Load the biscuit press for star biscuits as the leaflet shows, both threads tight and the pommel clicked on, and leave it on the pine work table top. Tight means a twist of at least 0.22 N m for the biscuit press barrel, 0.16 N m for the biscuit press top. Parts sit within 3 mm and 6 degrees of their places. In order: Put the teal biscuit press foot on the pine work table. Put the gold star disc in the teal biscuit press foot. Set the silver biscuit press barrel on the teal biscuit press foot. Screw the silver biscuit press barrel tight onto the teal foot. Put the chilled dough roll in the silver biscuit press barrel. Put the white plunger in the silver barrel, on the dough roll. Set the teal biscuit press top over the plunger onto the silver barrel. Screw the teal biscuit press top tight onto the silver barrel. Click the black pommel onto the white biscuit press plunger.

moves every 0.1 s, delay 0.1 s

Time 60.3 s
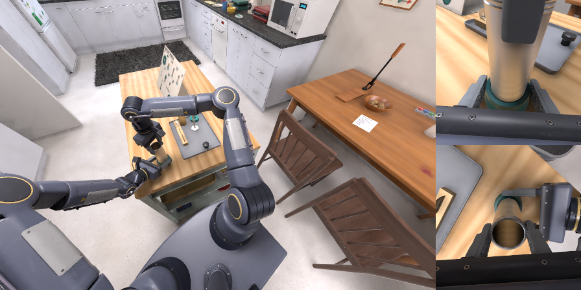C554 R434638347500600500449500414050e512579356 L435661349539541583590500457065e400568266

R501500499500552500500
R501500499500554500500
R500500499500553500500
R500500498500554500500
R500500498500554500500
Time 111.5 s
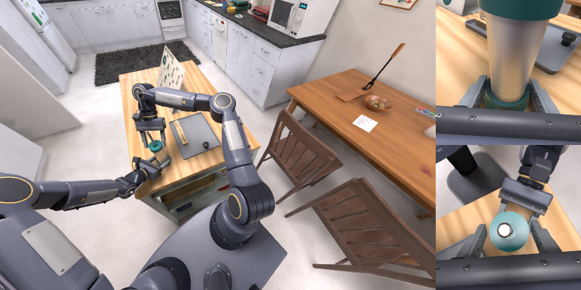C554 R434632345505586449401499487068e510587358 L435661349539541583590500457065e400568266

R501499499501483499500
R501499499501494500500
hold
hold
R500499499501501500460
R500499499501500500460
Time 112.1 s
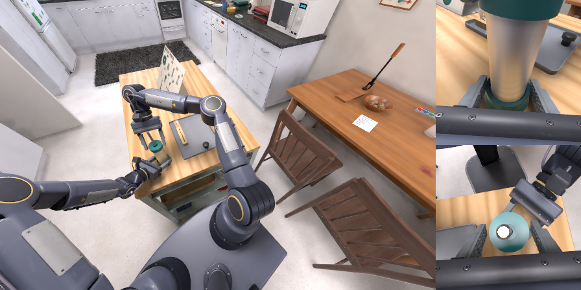C554 R435632345517586452406500466068e501588356 L435661349539541583590500457065e400568266

R500499499500500500460
hold
R500500499500500500490
R500500499500500500490
R500500499500504500490
R500500499500515500500
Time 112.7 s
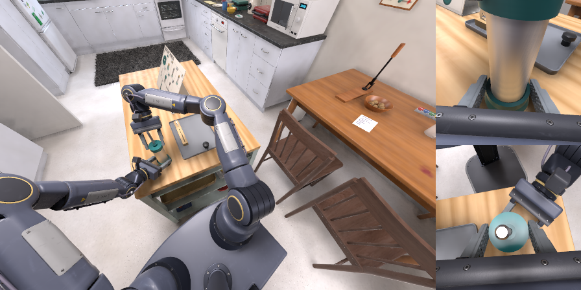C554 R435632345517586453406500466059e501588355 L435661349539541583590500457065e400568266

R499500499500529500500
R499500499500542500500
R498500500500549500500
R498500500500552500500
R498500501500553500500e547472494
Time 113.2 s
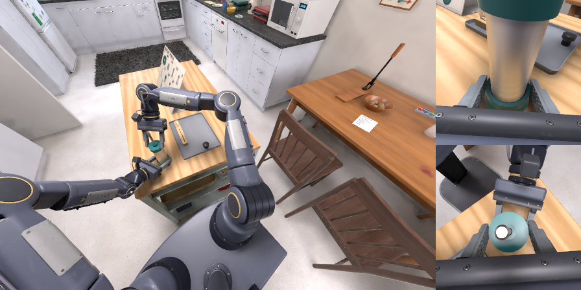C554 R433632345485586452405500530059e522583359 L435661349539541583590500457065e400568266

R498500501500554500500
R498500501500554499500
R499500502500553499500
R500500502500552499500
R500500502500549500500
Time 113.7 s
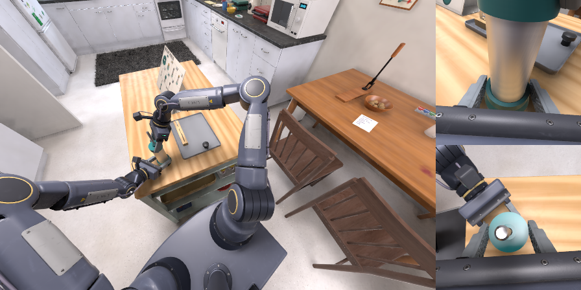C554 R432632346454587480460500592059e536566351 L435661349539541583590501457065e400568266

R501500501500545500500
R501500501500543499500
R501500501500543499500
R502500501500542500500
R502500501500544500500
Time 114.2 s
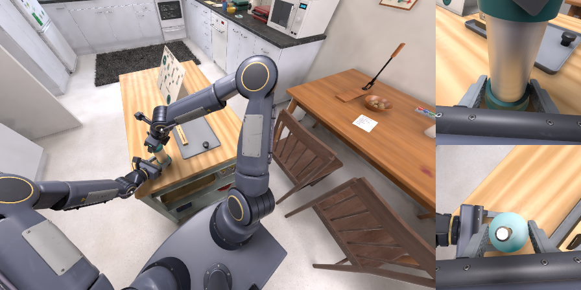C554 R432632348454587520540500592059e528544331 L435661349539540583590501457065e400568267

R503500501499546500500
R503501501499549500500
R503500500500552500500
R503500499500554500500
R503500499500554500500
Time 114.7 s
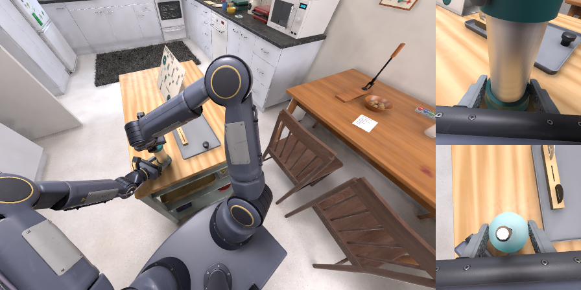C554 R434632349484587548595500531059e510541322 L435661349539541583590500457065e400568267

R503500499500553500500
R503500498500552500500
R503500498500546500500
R502500497500537500514
R501500498500521500509
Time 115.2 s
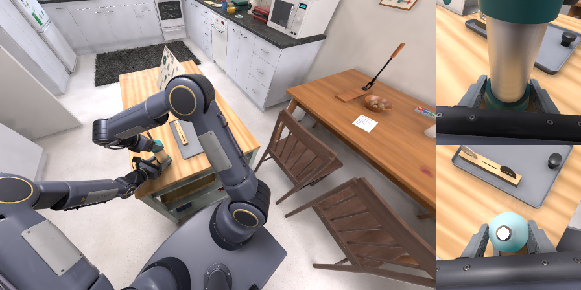C554 R435632348531586539578499438059e487550320 L435661349539541583590500457065e400568266

hold
R501500499500501501500
hold
hold
R501500500500498500500
